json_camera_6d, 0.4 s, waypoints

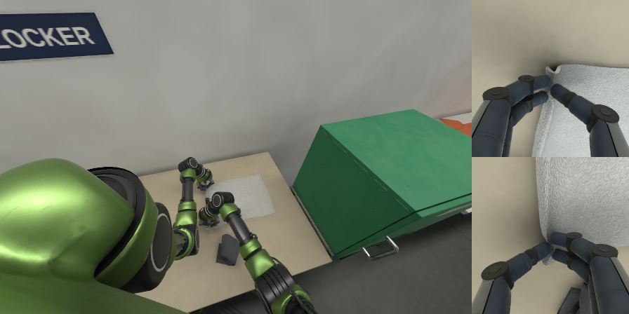R -136 347 819, -6 67 74, 96 -16 23, 0, tips 0 -8 142, 12 8 144, -12 8 144. L -186 187 971, -6 68 73, 96 -16 23, 0, tips 0 8 143, 12 -9 145, -12 -9 145. Base. Head 28 46. Camera 1664, 0 -69 -72
{"right": {"position": [-0.136, 0.347, 0.819], "rotation": [-0.273, -0.721, 0.637, 0.960, -0.162, 0.227], "gripper": 0.000, "thumb": [0.000, -0.008, 0.142], "index": [0.012, 0.008, 0.144], "middle": [-0.012, 0.008, 0.144]}, "left": {"position": [-0.186, 0.187, 0.971], "rotation": [-0.270, -0.716, 0.643, 0.961, -0.159, 0.227], "gripper": 0.000, "thumb": [0.000, 0.008, 0.143], "index": [0.012, -0.009, 0.145], "middle": [-0.012, -0.009, 0.145]}, "base": [0.000, 0.000, 0.000], "head": [0.488, 0.803]}

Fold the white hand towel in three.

{"right": {"position": [-0.119, 0.327, 0.803], "rotation": [-0.261, -0.755, 0.602, 0.952, -0.098, 0.290], "gripper": 0.000, "thumb": [0.000, 0.001, 0.139], "index": [0.012, 0.002, 0.142], "middle": [-0.012, 0.002, 0.142]}, "left": {"position": [-0.168, 0.165, 0.956], "rotation": [-0.265, -0.746, 0.611, 0.951, -0.098, 0.293], "gripper": 0.000, "thumb": [0.000, -0.001, 0.139], "index": [0.012, -0.001, 0.142], "middle": [-0.012, -0.001, 0.142]}, "base": [0.000, 0.000, 0.000], "head": [0.488, 0.803]}
